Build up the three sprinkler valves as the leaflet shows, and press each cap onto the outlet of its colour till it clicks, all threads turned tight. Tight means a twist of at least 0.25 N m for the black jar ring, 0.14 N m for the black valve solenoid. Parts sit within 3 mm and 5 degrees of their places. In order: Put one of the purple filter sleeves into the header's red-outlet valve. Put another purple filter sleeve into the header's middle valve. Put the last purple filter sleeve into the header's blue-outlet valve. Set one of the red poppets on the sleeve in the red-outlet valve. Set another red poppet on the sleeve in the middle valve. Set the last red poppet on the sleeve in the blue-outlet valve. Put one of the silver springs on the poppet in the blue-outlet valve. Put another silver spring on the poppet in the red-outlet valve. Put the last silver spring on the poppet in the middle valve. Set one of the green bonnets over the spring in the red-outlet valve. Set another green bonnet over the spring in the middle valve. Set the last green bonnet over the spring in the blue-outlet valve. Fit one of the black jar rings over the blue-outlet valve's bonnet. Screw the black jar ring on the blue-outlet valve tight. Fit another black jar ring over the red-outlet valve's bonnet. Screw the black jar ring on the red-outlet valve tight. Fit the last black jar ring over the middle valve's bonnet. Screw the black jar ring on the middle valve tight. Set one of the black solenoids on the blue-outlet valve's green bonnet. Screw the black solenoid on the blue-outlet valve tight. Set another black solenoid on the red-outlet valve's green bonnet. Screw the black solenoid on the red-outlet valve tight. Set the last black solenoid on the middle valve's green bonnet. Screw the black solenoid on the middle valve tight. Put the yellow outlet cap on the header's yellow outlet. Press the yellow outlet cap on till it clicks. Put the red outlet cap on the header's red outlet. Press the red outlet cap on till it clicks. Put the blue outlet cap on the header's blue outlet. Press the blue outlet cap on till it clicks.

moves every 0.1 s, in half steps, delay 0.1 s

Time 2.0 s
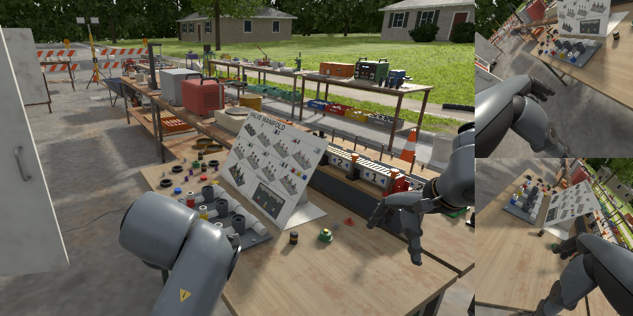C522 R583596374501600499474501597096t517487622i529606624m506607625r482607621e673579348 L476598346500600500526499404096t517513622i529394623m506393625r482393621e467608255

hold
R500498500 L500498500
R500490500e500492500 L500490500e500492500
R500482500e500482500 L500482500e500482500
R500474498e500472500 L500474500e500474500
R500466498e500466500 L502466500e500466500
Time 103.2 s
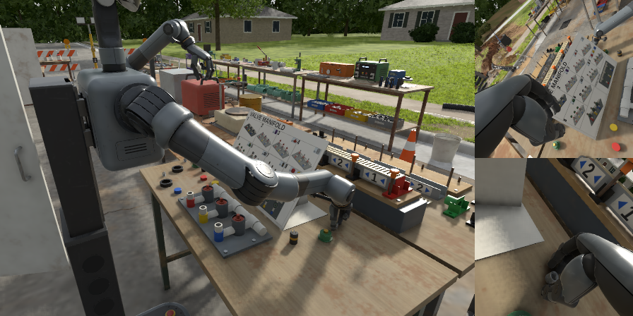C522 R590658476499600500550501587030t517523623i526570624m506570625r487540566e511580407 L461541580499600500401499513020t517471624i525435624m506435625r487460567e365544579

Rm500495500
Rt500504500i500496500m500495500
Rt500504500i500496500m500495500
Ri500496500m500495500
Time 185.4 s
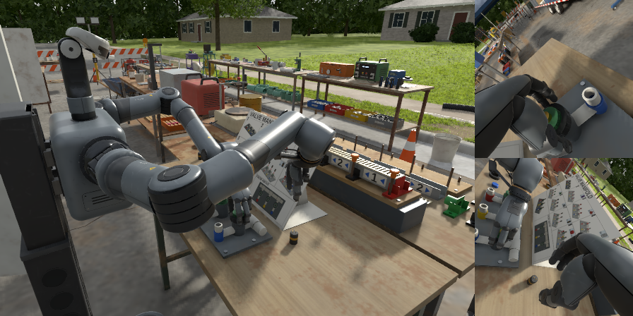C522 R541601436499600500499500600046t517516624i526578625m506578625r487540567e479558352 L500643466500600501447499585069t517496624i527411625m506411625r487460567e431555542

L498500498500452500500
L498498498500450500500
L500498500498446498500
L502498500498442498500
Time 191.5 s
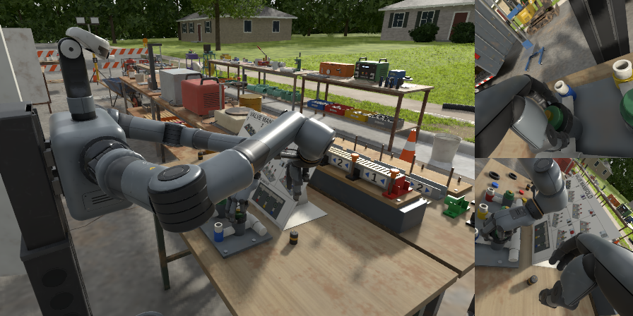C522 R541601436499600500499500600046t517516624i526578625m506578625r487540567e479558352 L501643466500600500553500585054t518488624i527418624m506417624r487458557e438588523

Lt500501500i500499500m500499500r500501500
L502500500500498500500t500502500i500499500m500499500
Lt500502500i500498500m500498500
L500500500500496502500t500504500i500497500m500497500
L498500500500482502500t499508500i501492500m500492500r500501504
L498500500500464500500i501494500m500495500r500501505
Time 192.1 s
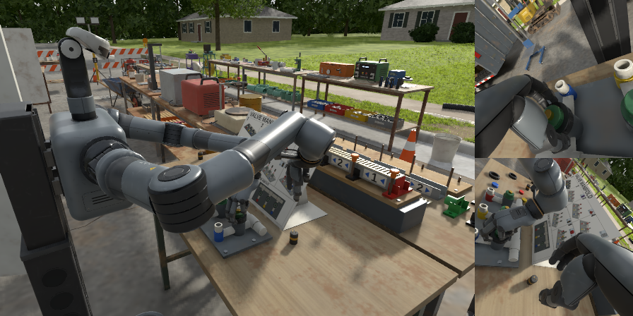C522 R541601436499600500499500600046t517516624i526578625m506578625r487540567e479558352 L501643466500600500550500587060t518491624i527415624m506414625r487458557e437589524

L496498503502436498500t499504500i500497500m500498500r500500507e464516566
L494500503500408500500r500500506
L494500501500396500500r500501505
L495500497500394500500e440530560
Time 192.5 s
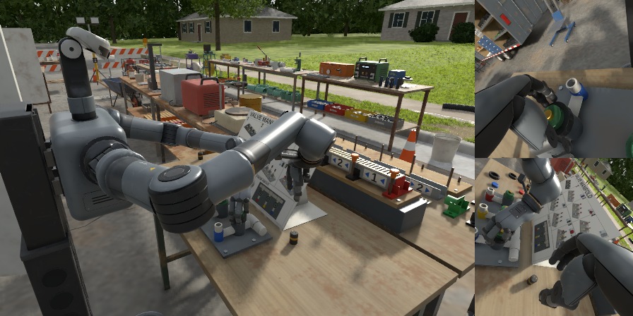C522 R541601436499600500499500600046t517516624i526578625m506578625r487540567e479558352 L500643466499600501497499600069t517496624i527410624m506410625r487459565e427593540

L497500494500394498500e444548535
L499500494498396498500
L499498496498396498500
L500500498500392498500e484560468
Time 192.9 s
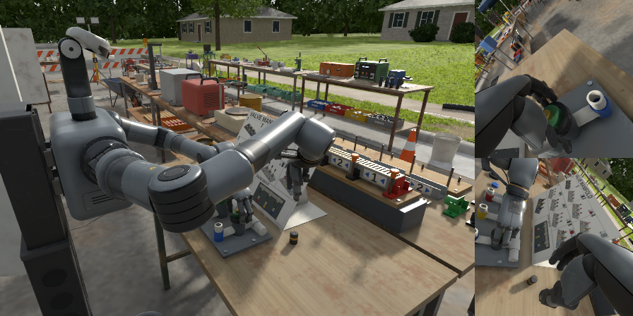C522 R541601436499600500499500600046t517516624i526578625m506578625r487540567e479558352 L500643465499600500426499568069t517496624i527410624m506411625r487460566e418603544

L501500496502390498500
L503500495502388500500
L503500495502390500500e533522427
L504500497502390500500
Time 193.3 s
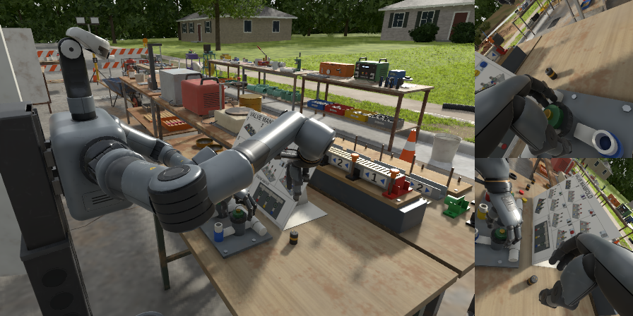C522 R541601436499600500499500600046t517516624i526578625m506578625r487540567e479558352 L500643465499600499400498491069t517496624i527410624m506411625r487460566e420613530

L504498499502402500500e540502419
L502500498502424502500e538484444
L500500500502452502500e530478468
L500500502502480500500
